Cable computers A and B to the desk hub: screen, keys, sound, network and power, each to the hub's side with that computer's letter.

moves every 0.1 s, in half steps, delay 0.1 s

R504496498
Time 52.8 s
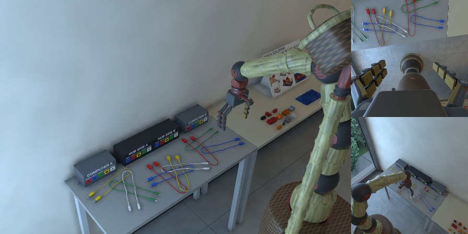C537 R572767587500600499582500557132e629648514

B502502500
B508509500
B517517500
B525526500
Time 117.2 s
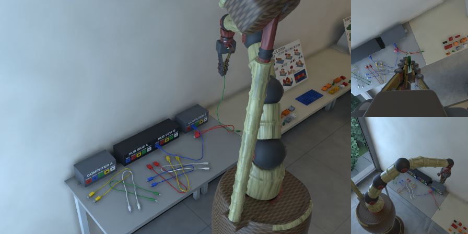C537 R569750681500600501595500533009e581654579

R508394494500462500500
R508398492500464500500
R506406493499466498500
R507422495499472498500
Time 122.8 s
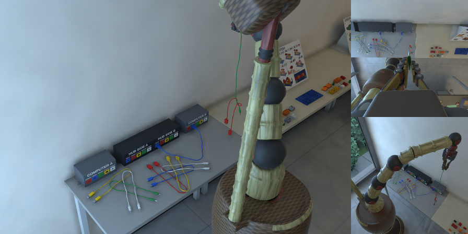C537 R577684669500600500572500569009e585641567

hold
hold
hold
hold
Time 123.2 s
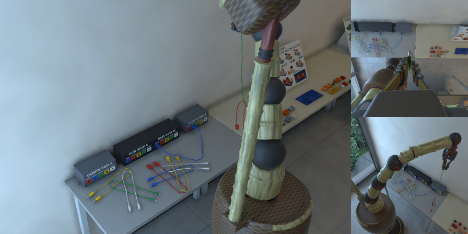C537 R577684669500600500572500569009e585641567

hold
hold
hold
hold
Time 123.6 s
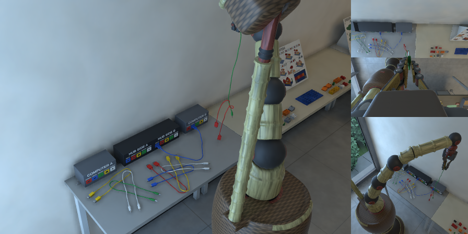C537 R577684669500600500572500569009e585641567

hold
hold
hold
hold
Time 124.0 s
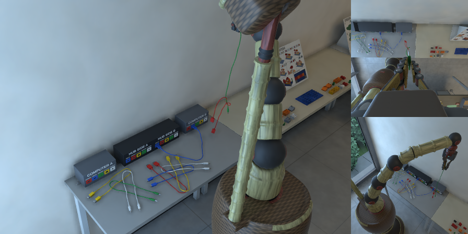C537 R577684669500600500572500569009e585641567

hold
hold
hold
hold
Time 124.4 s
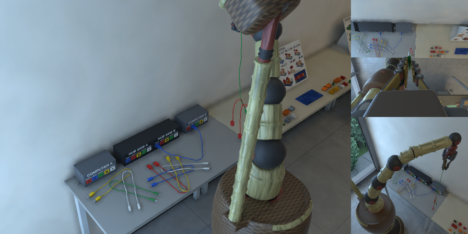C537 R577684669500600500572500569009e585641567

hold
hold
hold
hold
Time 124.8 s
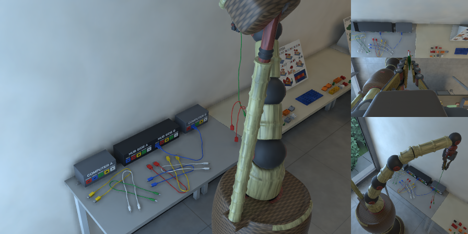C537 R577684669500600500572500569009e585641567

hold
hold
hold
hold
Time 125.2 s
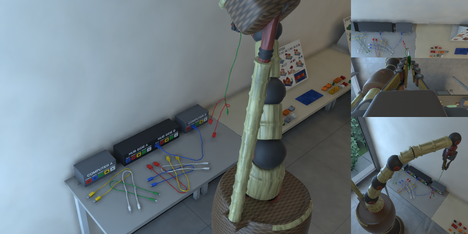C537 R577684669500600500573500569009e585641567

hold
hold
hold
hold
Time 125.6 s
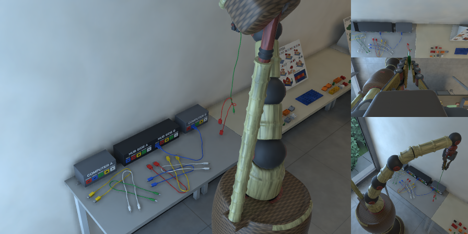C537 R577684669500600500573500569009e585641567

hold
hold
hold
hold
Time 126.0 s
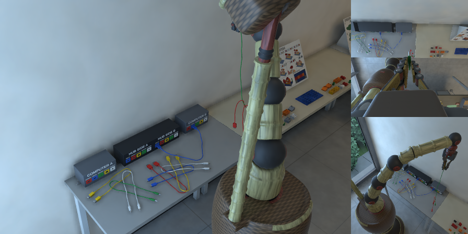C537 R577684669500600500572500569009e585641567

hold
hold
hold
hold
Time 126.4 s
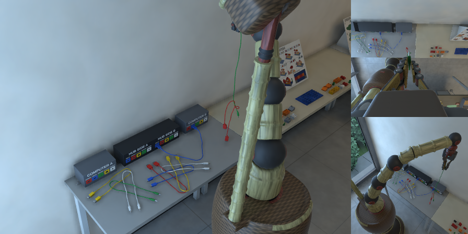C537 R577684669500600500572500569009e585641567

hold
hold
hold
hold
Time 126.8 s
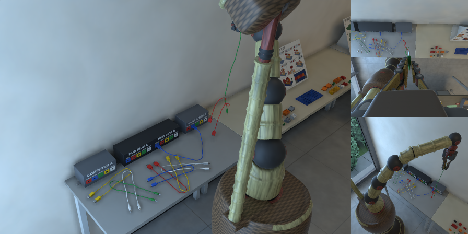C537 R577684669500600500572500569009e585641567

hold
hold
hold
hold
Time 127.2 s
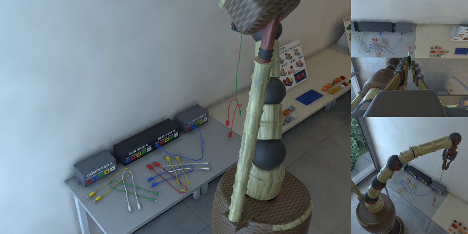C537 R577684669500600500572500569009e585641567

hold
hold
R511500515
R521508532
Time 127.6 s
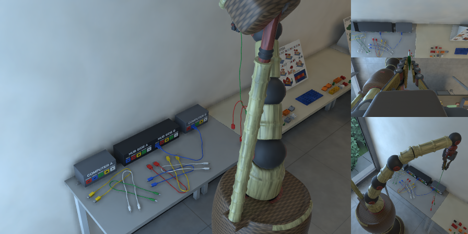C537 R577684669500600500572500569009e585641567

R526528534
R519544518
R507552482
R495552448
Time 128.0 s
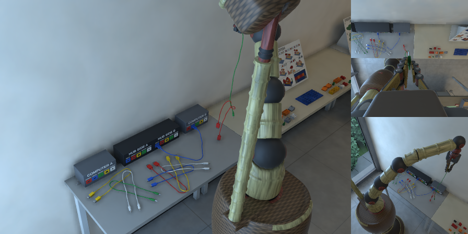C537 R582690676500600499573501569009e587646573

R487554429
R487556429
R488562438
R489566444
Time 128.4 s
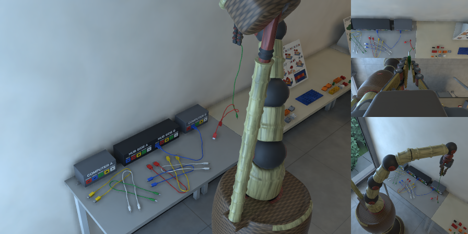C537 R580701664500600501573499569009e587637558

R488564442
R488560438
R488556433
R488558433
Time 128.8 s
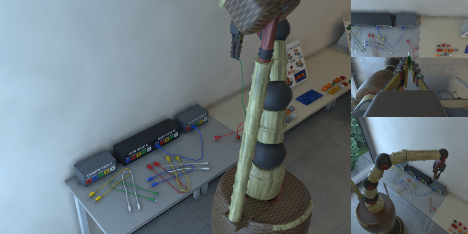C537 R578715653500600500573500569009e586633548

R487558436
R486560438
R486560438
R488562438
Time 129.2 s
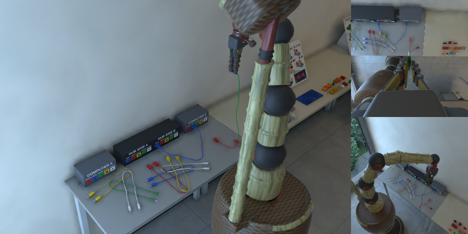C537 R575728641500600501573500569009e586630539

R490560437
R490560437
R488560438
R489558439
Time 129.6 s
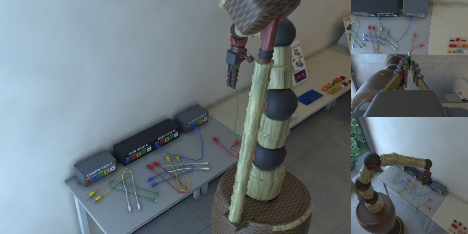C537 R573741629500600500573500569009e586629533

R491550449
R493536459
R496518476
R500504489
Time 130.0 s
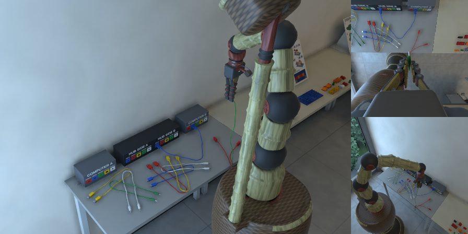C537 R571752618500600500573500569009e586629529

Re498494516
hold
hold
hold
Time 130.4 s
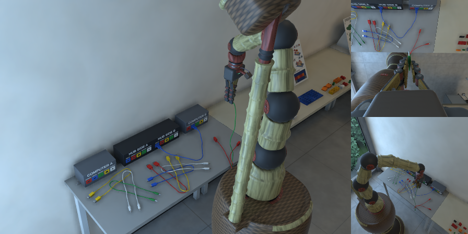C537 R571753617500600500573500569009e586629529

hold
hold
R502496499
hold
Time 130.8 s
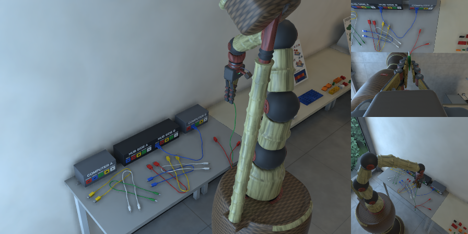C537 R571753617500600500573500569009e586629529

hold
hold
hold
R500474500500496500500
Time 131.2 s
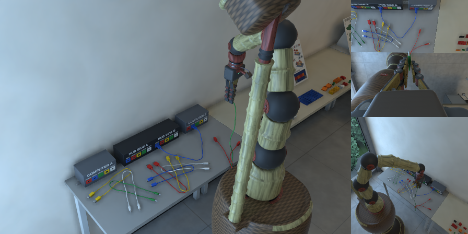C537 R571753618500600500573500569009e586629529

R500450504500494500500
R499422512500492500500
R498410516500490500500
R498404529500482500500
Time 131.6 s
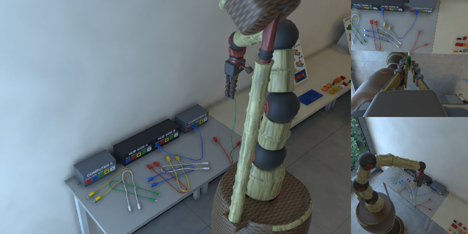C537 R571745619500600500570500571009e586628526

R496410541500478500500
R496424556497472499500
R495444563497468499500
R490478552500466500500
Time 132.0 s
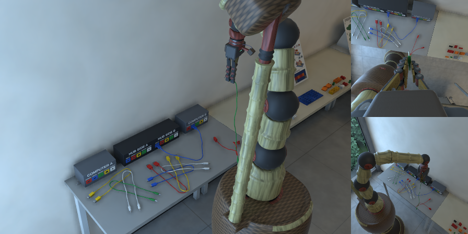C537 R570727627500600500559500581009e586627528

R482510530503466501500
R470544496502466499500
R457562471502470499500
R447568453500474500500
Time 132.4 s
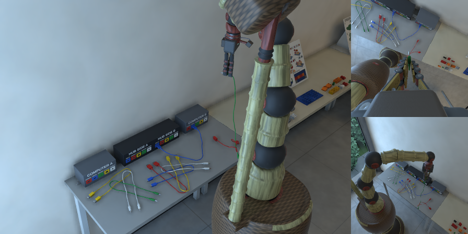C537 R567728635500600500539500592009e584629535

R442564447501478502500
R441562445501480502500
R441562445500482500500
R443562449500486500500
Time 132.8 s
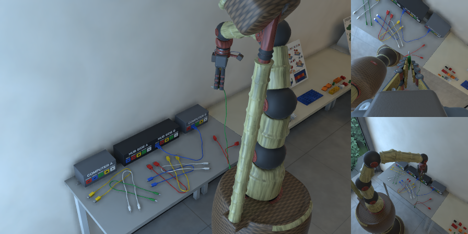C537 R557740626500600500525500597009e582629532

R442564453
R439566461499502503500
R437568466499510503500
R440570472499516503500
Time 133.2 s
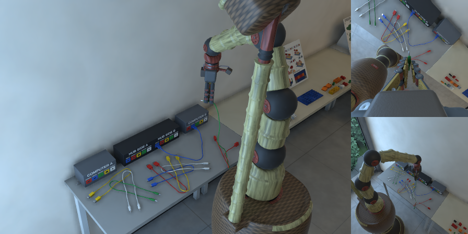C537 R543755616501600500518500598009e578631533

R441572476501522502500
R445572485501526502500
R449570494501530502500
R459564507500534504500
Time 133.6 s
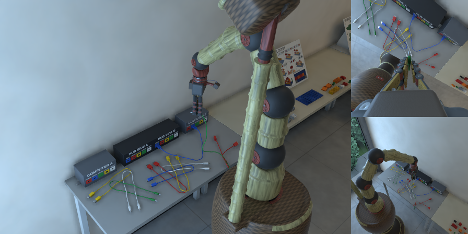C537 R531770611501600500531500595009e570635539

R467560514501536502500
R471556519501536502500
R471554519501536502500
R476556519501536502500
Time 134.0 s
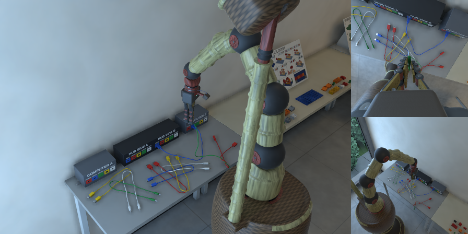C537 R523783613501600500552500585009e563641548

R477558523501534502500
R481562526501534502500
R483566531501534502500
R485572535501534502500
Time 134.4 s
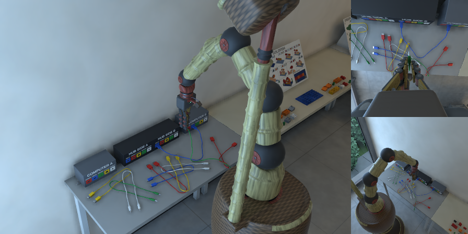C537 R518796618501600499571500570009e556649557

R486574539503532501500
R490580542503522501500
R493584544503512501500
R496586545501502502500
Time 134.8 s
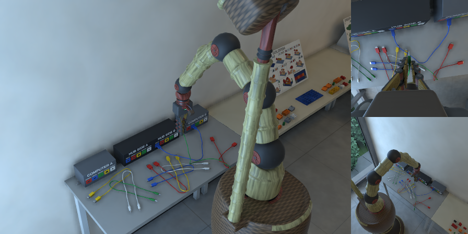C537 R514811625501600499584500554009e550661568

R497586547501496502500
R497582554503488501500
R497576558503482501500
R493570558503480501500
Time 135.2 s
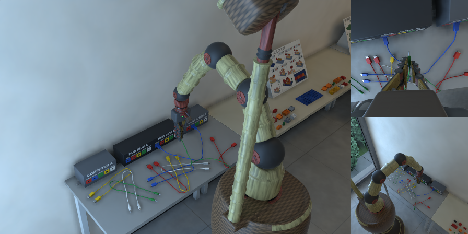C537 R513829635500600499584500555009e545676579

R489564551503482501500
R487552536503488501500
R489536525
R494518511
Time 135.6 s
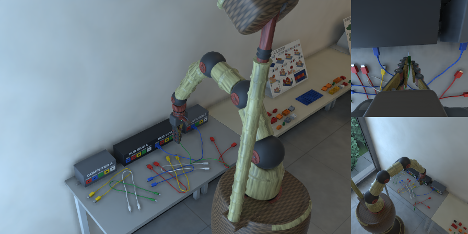C537 R511843645500600499577500564009e543691587

hold
hold
hold
hold
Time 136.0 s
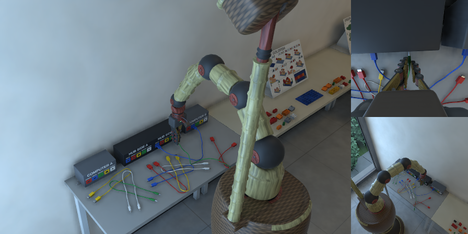C537 R510846647500600500577500564009e542694589

hold
hold
R501496502
hold
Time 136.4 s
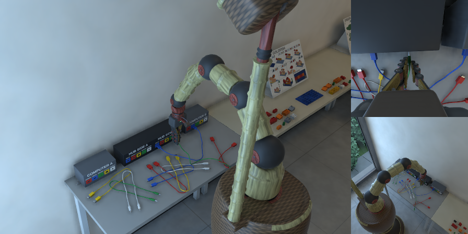C537 R510846647500600500577500564009e542694589

Re493510514
hold
hold
hold
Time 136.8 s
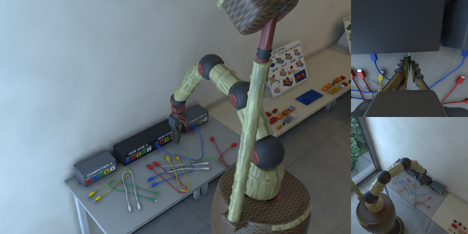C537 R510846647500600500577500564009e542694589

R500496500
R497496503
R494496507
R491496510
R488496516
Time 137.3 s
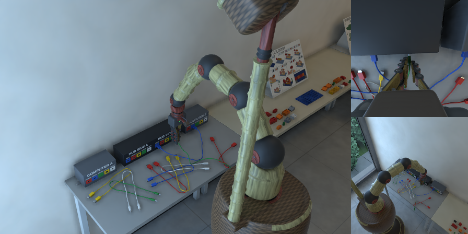C537 R509846648500600500577500564009e541694589

R485496520
R481494526
R479492527
R481492526
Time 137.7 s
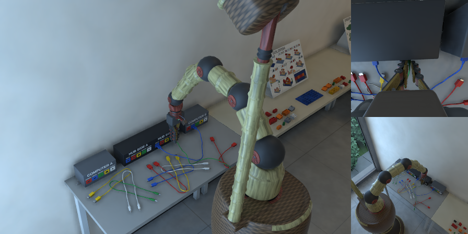C537 R507846650501600499576500564009e540697591

R486492519
R492494512
R500496504
R502496499
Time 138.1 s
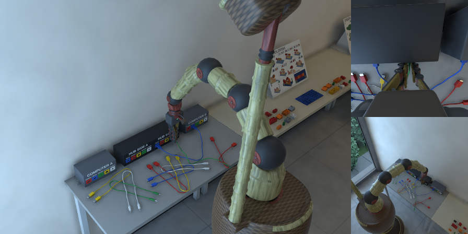C537 R506846651501600498576500565009e540699591

R504496498
R503496497
hold
hold
